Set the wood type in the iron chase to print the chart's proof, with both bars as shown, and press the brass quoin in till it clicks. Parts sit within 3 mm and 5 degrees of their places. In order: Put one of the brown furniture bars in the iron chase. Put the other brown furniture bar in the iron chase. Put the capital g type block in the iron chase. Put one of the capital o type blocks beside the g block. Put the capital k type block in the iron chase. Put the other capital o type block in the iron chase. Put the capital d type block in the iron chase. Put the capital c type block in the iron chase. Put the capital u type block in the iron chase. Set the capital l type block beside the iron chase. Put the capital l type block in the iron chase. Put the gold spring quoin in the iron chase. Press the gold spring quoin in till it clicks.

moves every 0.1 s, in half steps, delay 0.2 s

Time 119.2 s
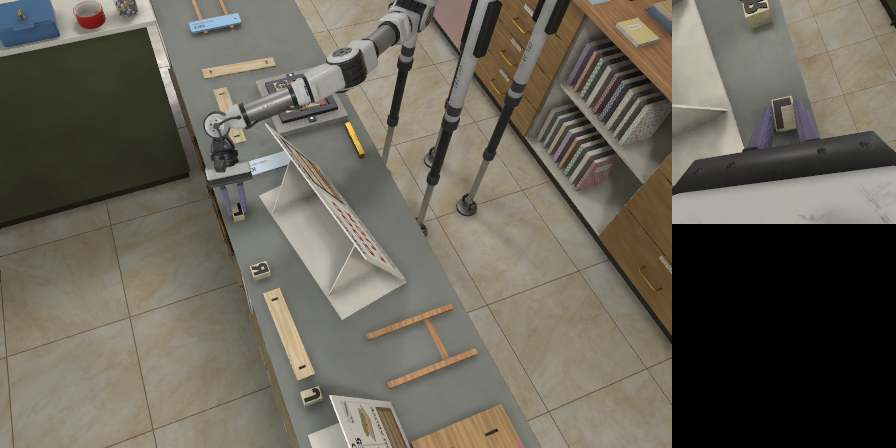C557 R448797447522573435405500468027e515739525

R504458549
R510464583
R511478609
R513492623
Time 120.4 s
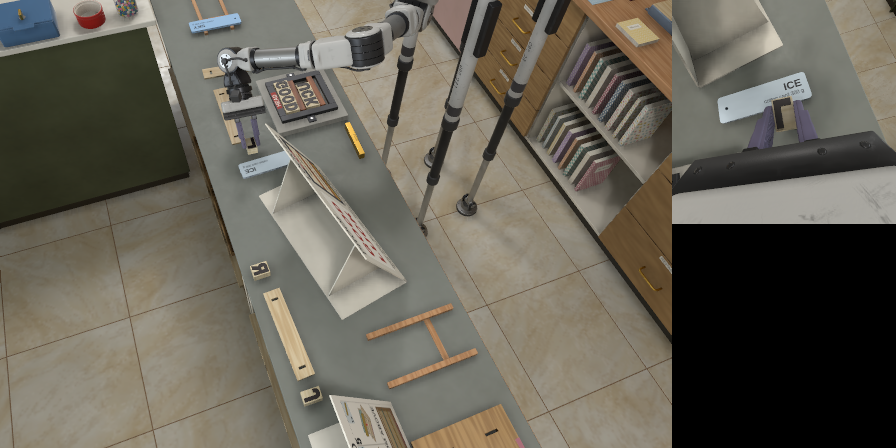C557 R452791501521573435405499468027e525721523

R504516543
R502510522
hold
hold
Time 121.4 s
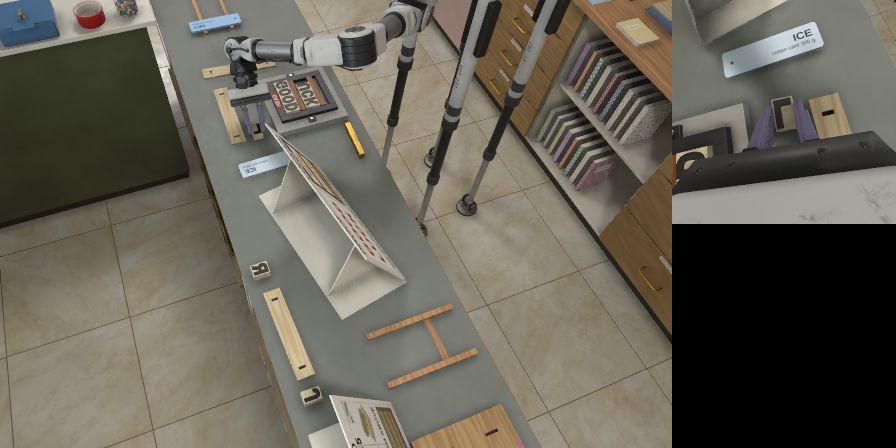C557 R454796517522573435405500468027e521723525

R500504500
hold
R500504500
R500504500
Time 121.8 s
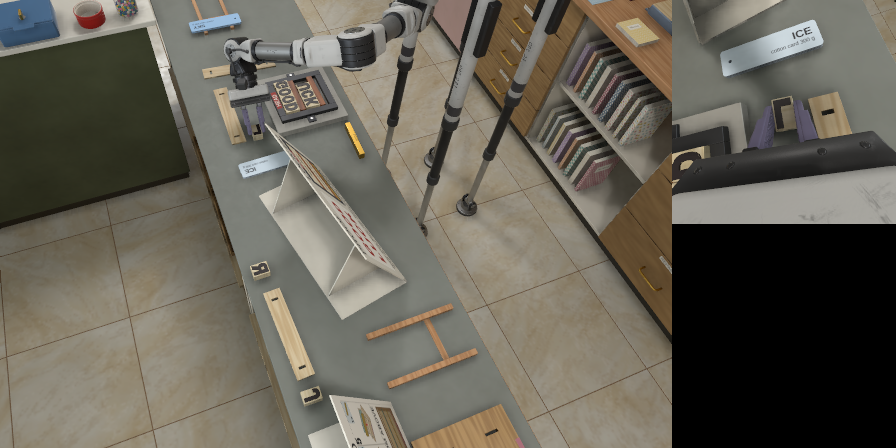C557 R453797517522573435405500468027e521723525

R500500500
hold
hold
hold
hold
hold
R500500500500500500510
R500500500500500500508
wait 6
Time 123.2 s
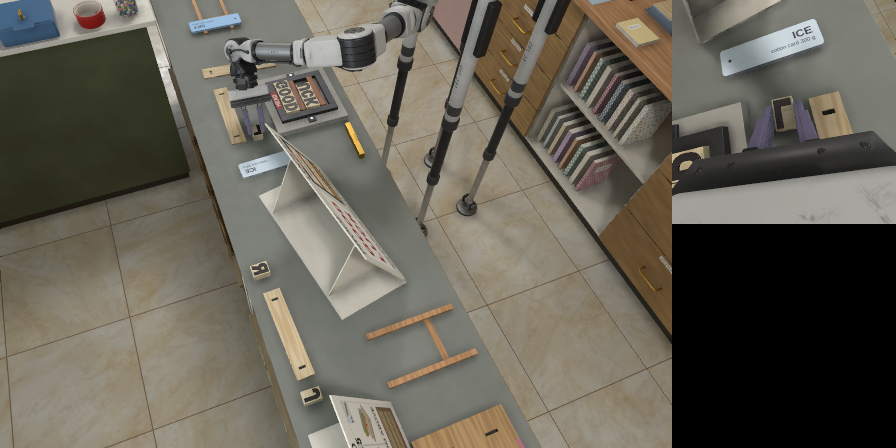C557 R453797517522573435405500468027e521723525

hold
R500488500
R500470500
R498448501506512500500
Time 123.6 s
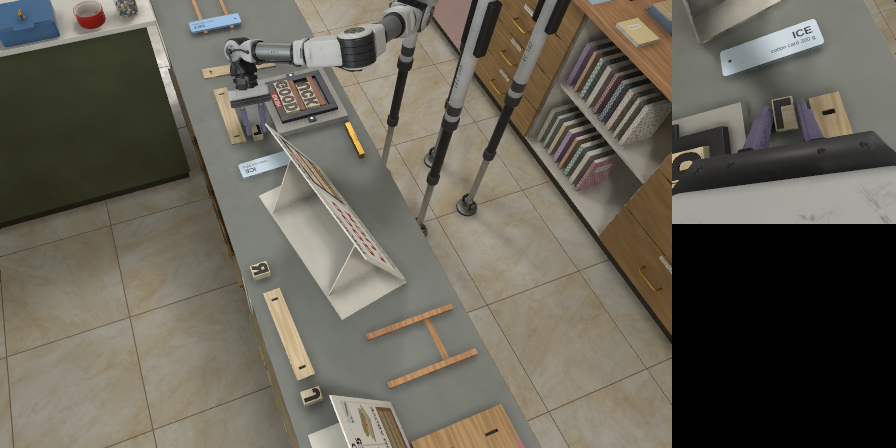C557 R453797517522573435405500468035e521723525

R496436499513530502500
R494444500524552503500e579476471
R492462500532570503529e599510454
R490484503539580499500e601532452
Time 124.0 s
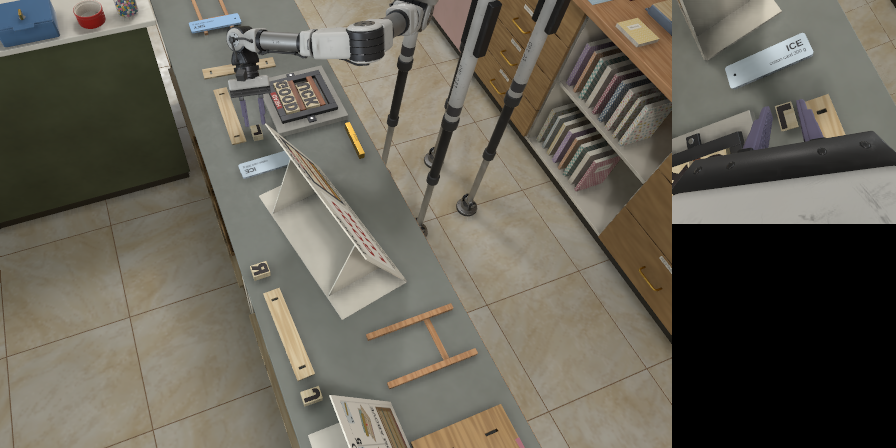C557 R453787517513577438402501481035e526718524

R493496504540584495500e589534462
R495502506540586486500
R500504506536588481500
R502508506533586476500
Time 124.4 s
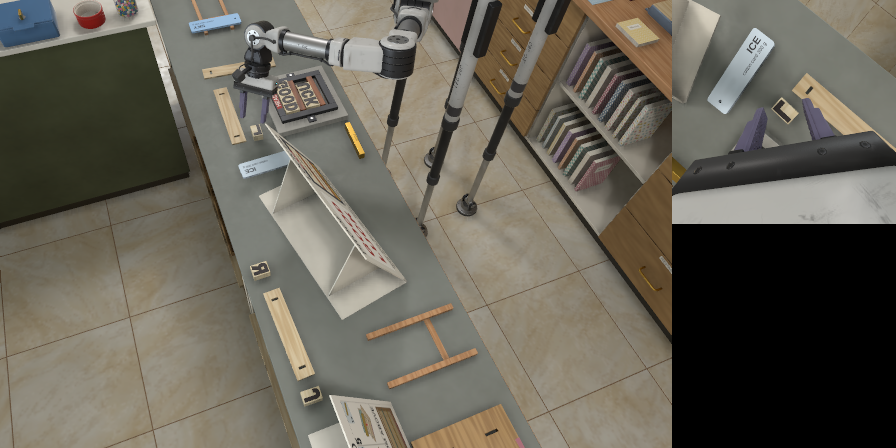C557 R451784518486591462407501536058e544721516

R505514503528584473500
R505518503523574472500
R504520501516562477500
R504516501510544483500
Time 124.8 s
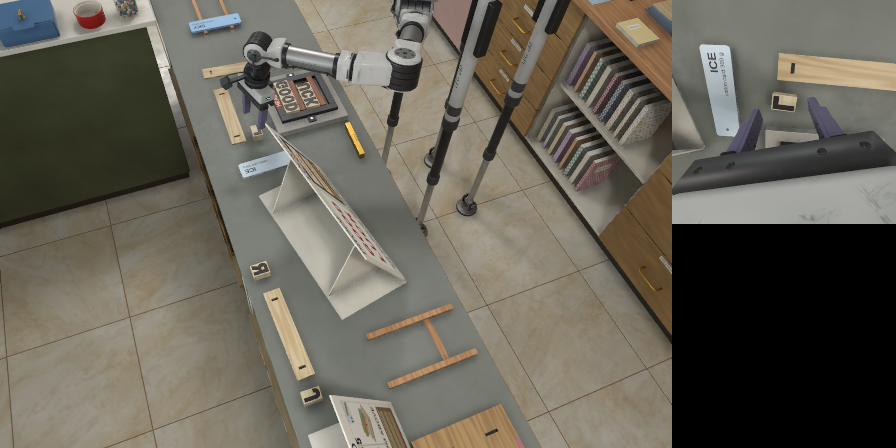C557 R452786518490599492443501582064e549728513

R504512501505526488500
R502506499
R500502500499504498500
hold
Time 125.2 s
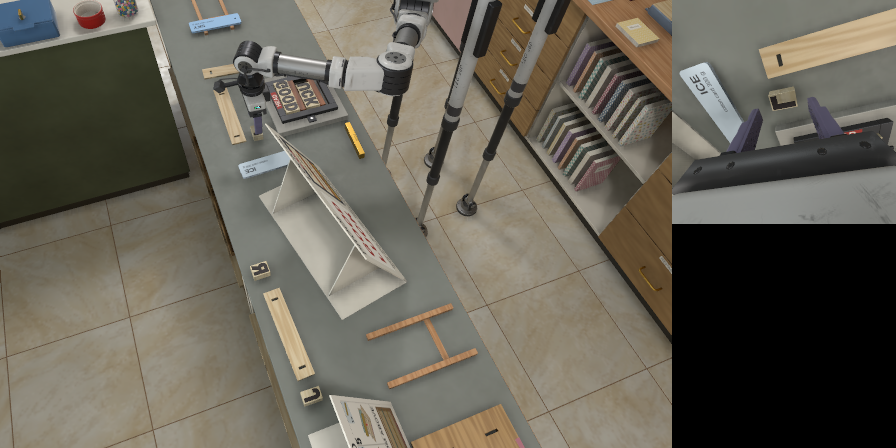C557 R453789519500600500467500594064e544732513

hold
hold
R501512498
R501524498501500502489
R501534498
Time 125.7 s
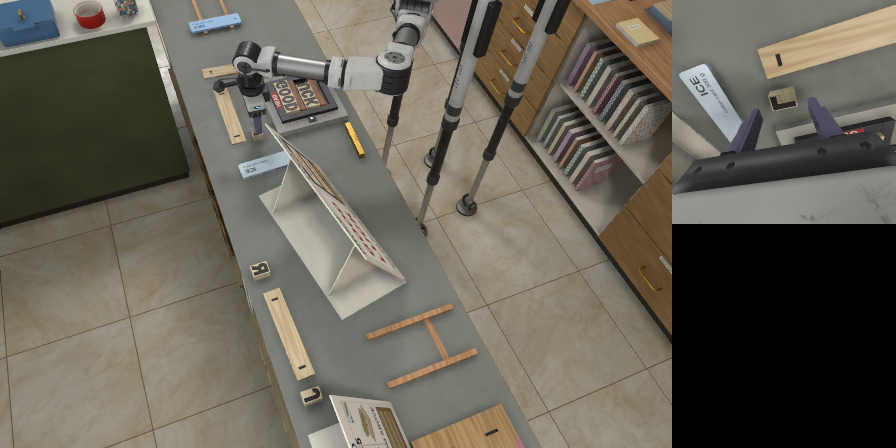C557 R453789519500600500468500595064e543732513

R502532499
R500524500
R500516500
hold
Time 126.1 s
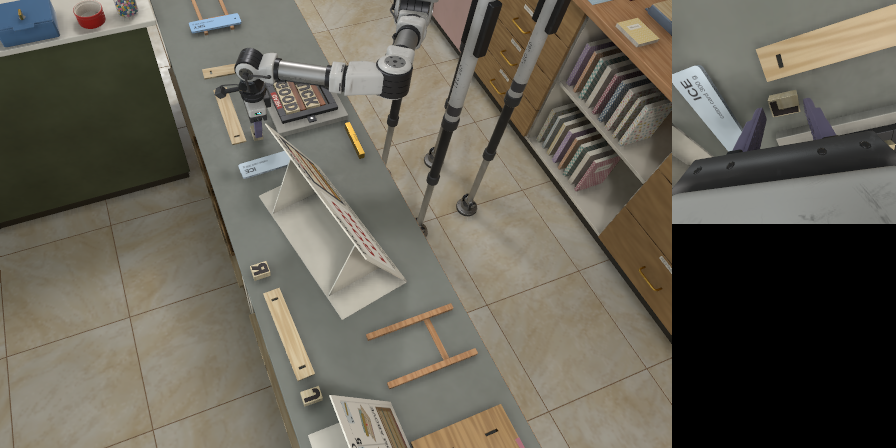C557 R453795518499600500468500595053e544735513

hold
hold
R500500500500500500482
hold
hold
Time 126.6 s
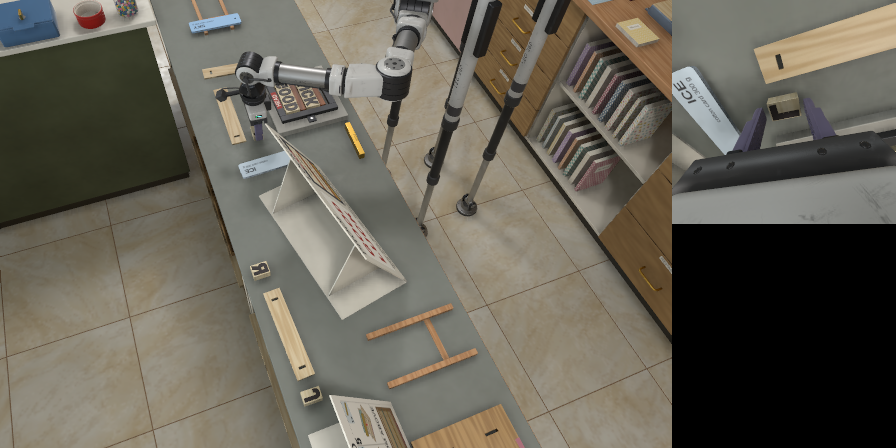C557 R453797518499600500468500595053e544736512

hold
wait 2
R500496500
R501480502500498500500
R504460507500494500500
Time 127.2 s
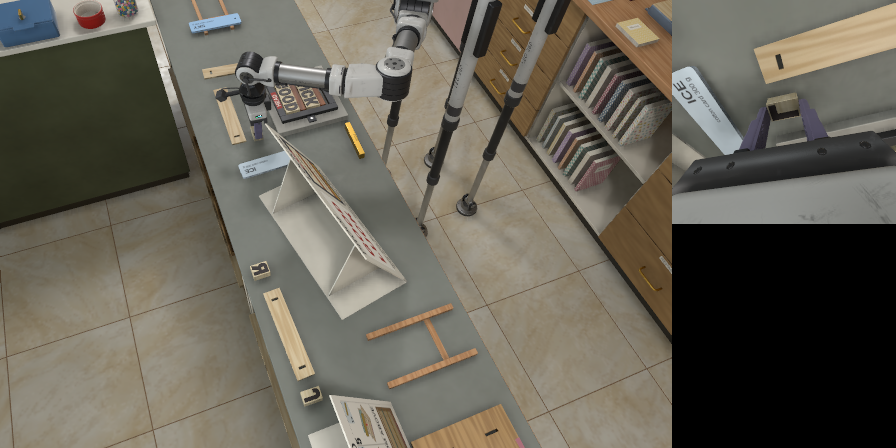C557 R453797518500600500468500595041e544736512

R519438528500472500500
R535430554499448498500
R549440582501422498500
R561462601501406498500e538458503
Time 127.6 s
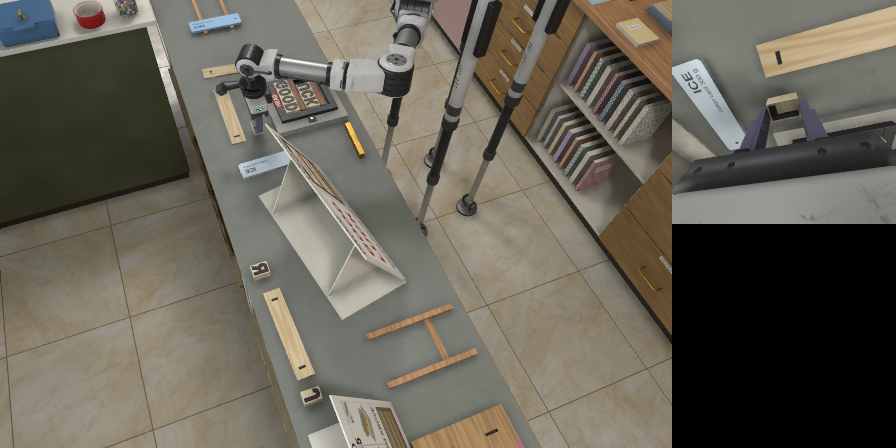C557 R454790520499600500461500592041e545732513

R567482609502396499500e539460505
R568496611502392499500e534452511
R567506609504394499500e523450516
R564514606503398497500e517458514
